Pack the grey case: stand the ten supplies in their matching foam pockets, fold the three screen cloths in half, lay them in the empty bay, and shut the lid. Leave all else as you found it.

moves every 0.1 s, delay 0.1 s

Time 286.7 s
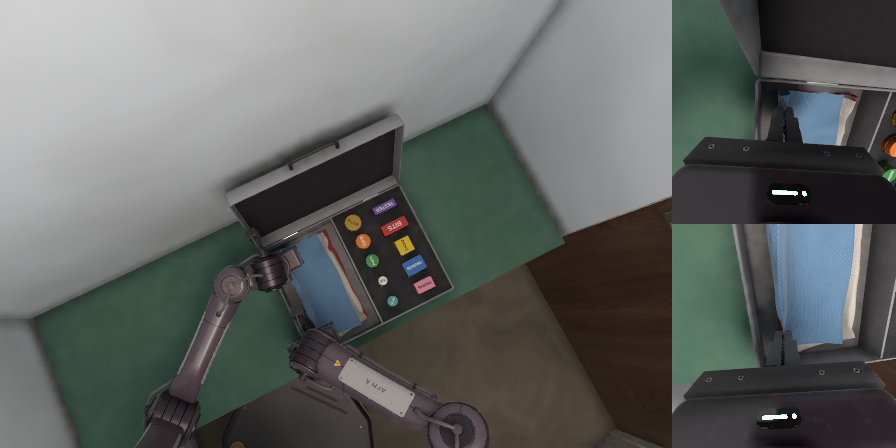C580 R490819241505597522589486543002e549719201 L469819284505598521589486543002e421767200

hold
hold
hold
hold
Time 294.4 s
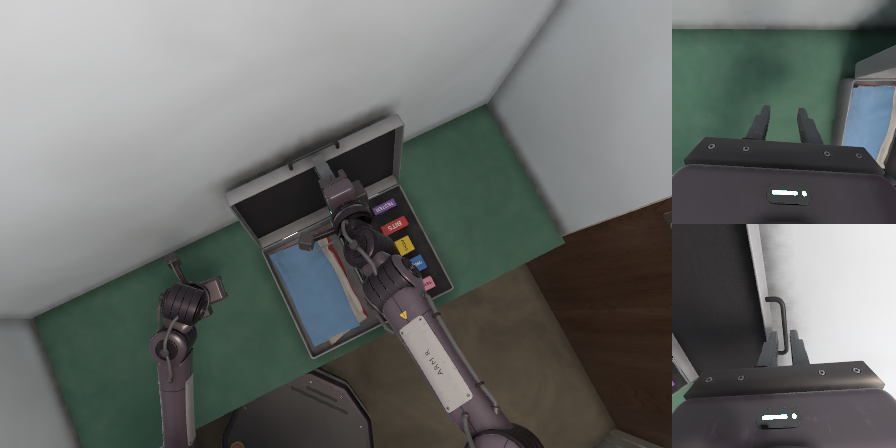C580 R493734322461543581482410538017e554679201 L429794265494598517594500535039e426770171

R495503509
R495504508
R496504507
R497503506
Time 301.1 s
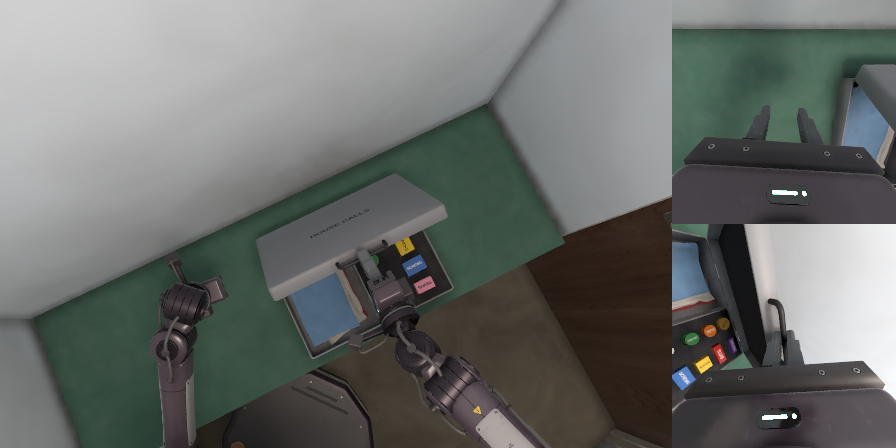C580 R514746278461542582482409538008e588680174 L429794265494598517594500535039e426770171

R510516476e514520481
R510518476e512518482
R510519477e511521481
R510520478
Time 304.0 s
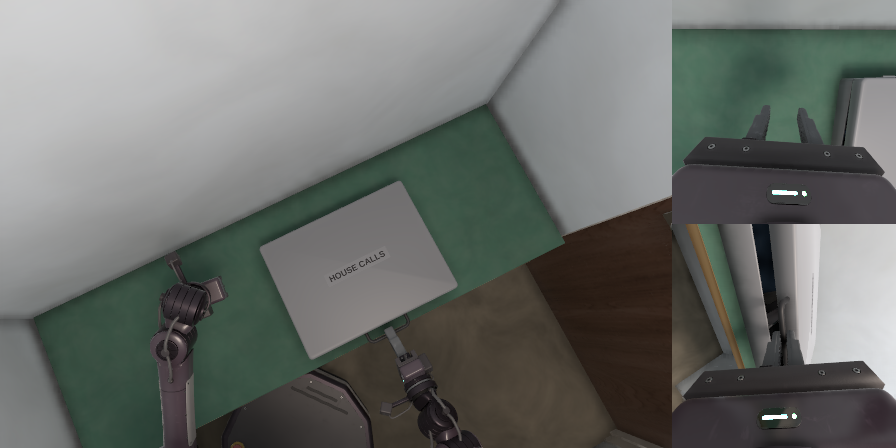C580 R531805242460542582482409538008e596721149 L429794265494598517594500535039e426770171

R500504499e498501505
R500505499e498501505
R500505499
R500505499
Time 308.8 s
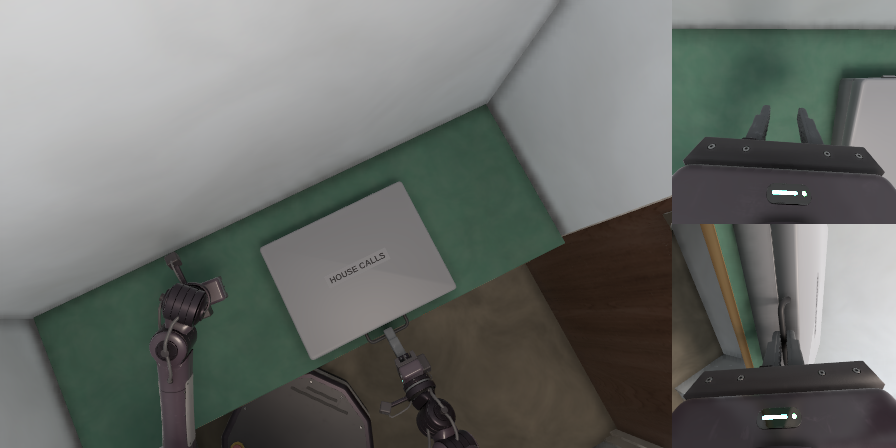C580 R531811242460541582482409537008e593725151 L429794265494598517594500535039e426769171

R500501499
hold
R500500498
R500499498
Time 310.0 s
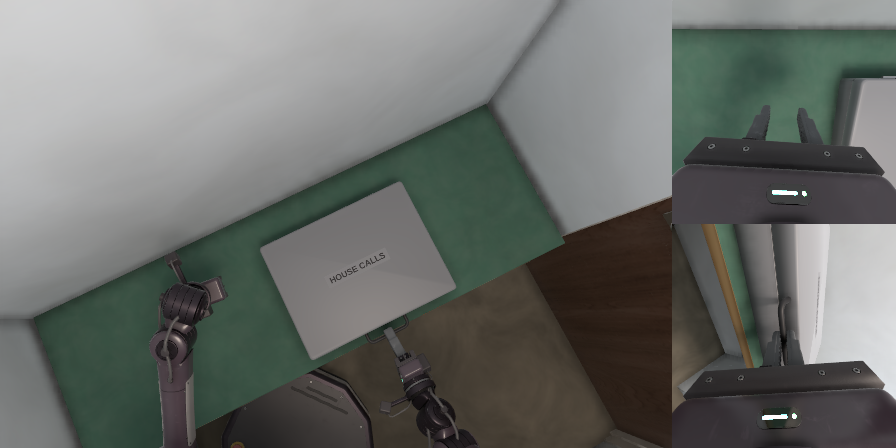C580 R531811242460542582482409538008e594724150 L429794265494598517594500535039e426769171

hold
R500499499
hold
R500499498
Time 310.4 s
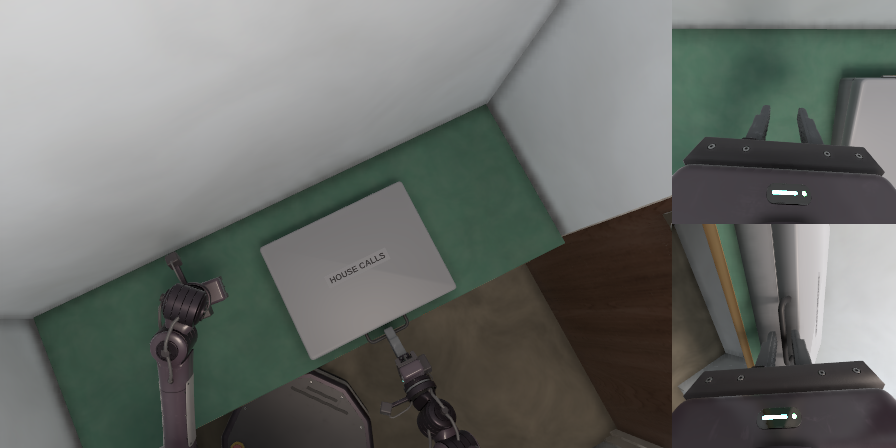C580 R532811241461542582482409538021e594724150 L429794265494598517594500535039e426769171

R501497495
R503495491
R506493487e505496485
R507490483500500500515e506494479
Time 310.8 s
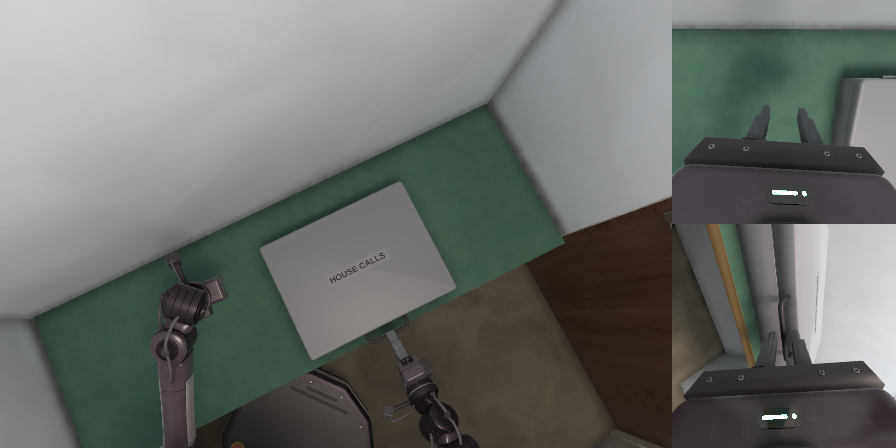C580 R533809239460542582482409538021e595723148 L429794265494598517594500535039e426769171

R508488480
R509485479500500500540
R509482480
R508482482500500500540
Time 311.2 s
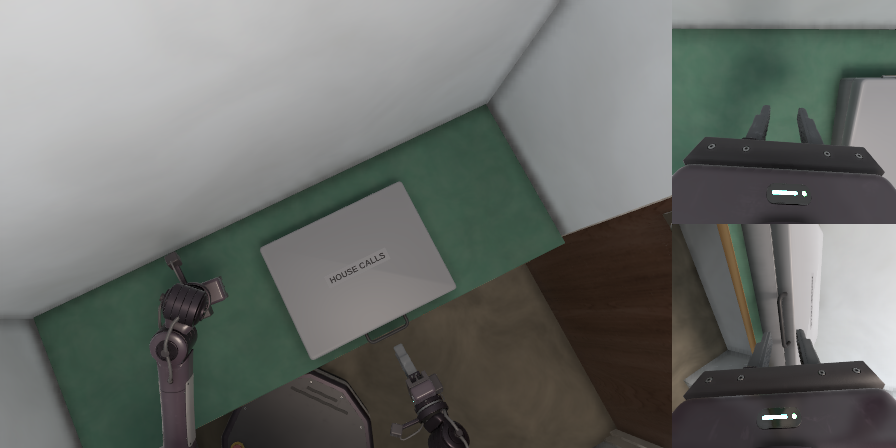C580 R537804230461542582482409538042e598719138 L429794265494598517594500535039e426769171

R506484486500500500531
R504488489
R502492493
R501495496
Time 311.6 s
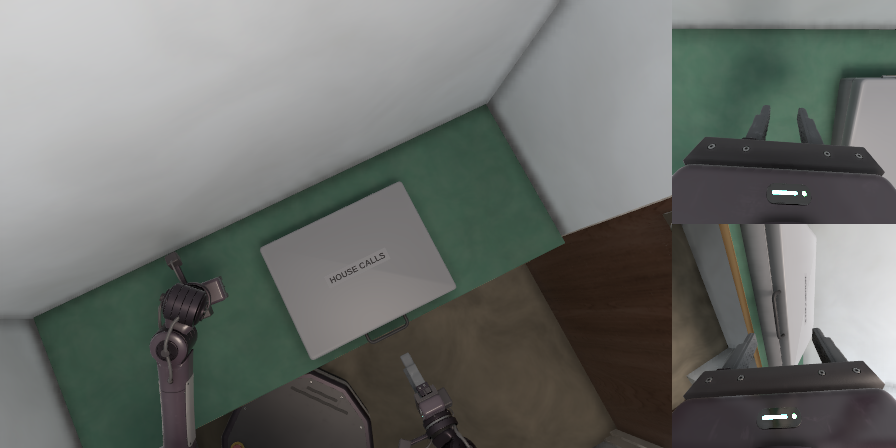C580 R540797225461542582482409538080e600712129 L429794265494598517594500535039e426769171

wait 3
R499500499
hold
R498501500
hold
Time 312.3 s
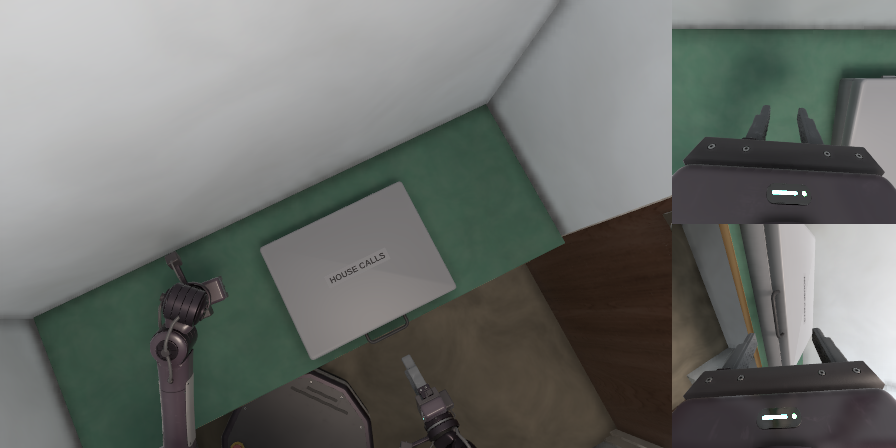C580 R540797224461542582482409538080e600712128 L429794265494598517594500535039e426769171

R499500500
hold
hold
hold
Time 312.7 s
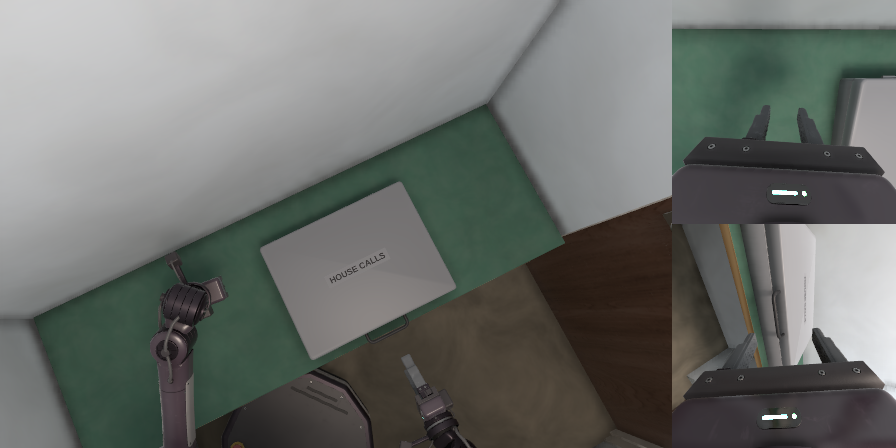C580 R540797224461542582482409538080e600712128 L429794265494598517594500535039e426769171

hold
hold
hold
hold
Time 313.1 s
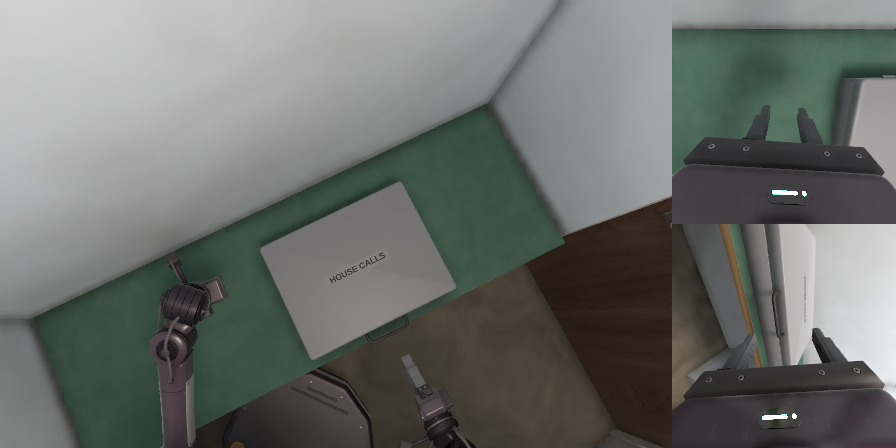C580 R540797224461542582482409538080e600712128 L429794265494598517594500535039e426769171

hold
hold
hold
hold
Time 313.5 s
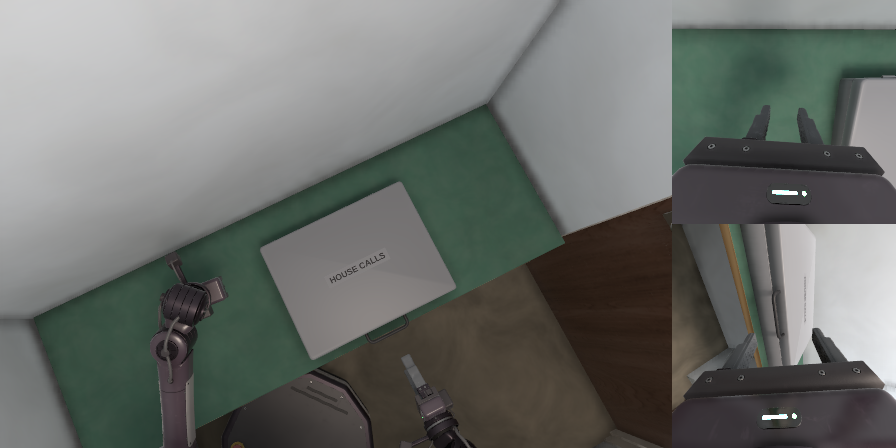C580 R540797224461542582482409538080e600712128 L429794265494598517594500535039e426769171

done
